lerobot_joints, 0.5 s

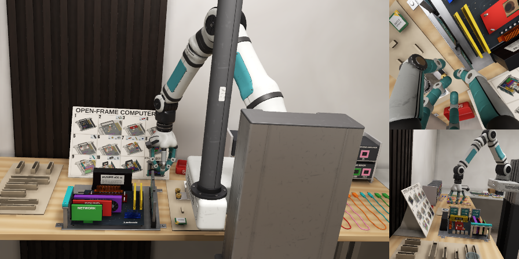R joints -31 36 109 0 36 30, 491 262 138, -1 0 -100, 100 1 -1, 67, tips 0 -39 146, 11 -4 148, 25 35 147, -25 35 147, -12 -4 148. Torso joints 753. Base. Camera -950 377 805, 93 -15 -33, -12 -99 9
{"j1.pos": -31.1, "j2.pos": 36.2, "j3.pos": 108.6, "j4.pos": 0.4, "j5.pos": 35.7, "j6.pos": 30.3, "grip.pos": 42, "thumb_x.pos": 0.0, "thumb_y.pos": -38.8, "thumb_z.pos": 146.5, "index_x.pos": 11.0, "index_y.pos": -3.5, "index_z.pos": 148.1, "middle_x.pos": 24.8, "middle_y.pos": 34.7, "middle_z.pos": 146.6, "ring_x.pos": -24.9, "ring_y.pos": 34.6, "ring_z.pos": 146.9, "little_x.pos": -12.4, "little_y.pos": -3.8, "little_z.pos": 148.5, "t1.pos": 753.5, "forward.pos": 0.0, "left.pos": 0.0, "turn_left.pos": 0.0}

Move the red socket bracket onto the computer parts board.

{"j1.pos": -42.4, "j2.pos": 42.3, "j3.pos": 97.0, "j4.pos": 0.8, "j5.pos": 40.7, "j6.pos": 41.4, "grip.pos": 42, "thumb_x.pos": 0.0, "thumb_y.pos": -39.2, "thumb_z.pos": 146.5, "index_x.pos": 8.2, "index_y.pos": -2.8, "index_z.pos": 147.0, "middle_x.pos": 24.8, "middle_y.pos": 34.5, "middle_z.pos": 146.7, "ring_x.pos": -25.0, "ring_y.pos": 34.3, "ring_z.pos": 147.2, "little_x.pos": -7.9, "little_y.pos": -2.2, "little_z.pos": 146.7, "t1.pos": 753.5, "forward.pos": 0.2, "left.pos": 0.0, "turn_left.pos": 0.0}
